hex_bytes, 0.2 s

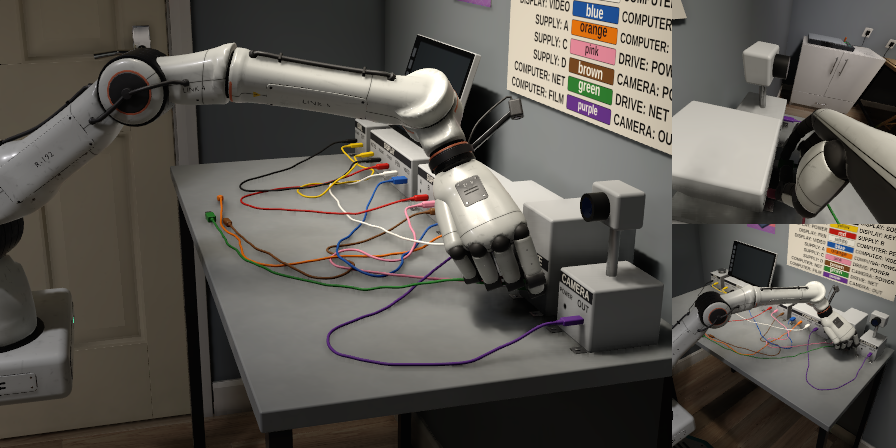R 259 492 1219, 39 91 14, 10 10 -99, 0, tips 19 53 153, 28 83 157, 9 64 88, -15 61 79, -32 60 72. Base. Camera 1327, 0 31 95, 100 1 0

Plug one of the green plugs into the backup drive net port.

7F582B7D0800800800FF97AA7268507DF8FD88F800800800800800800800800800803800804
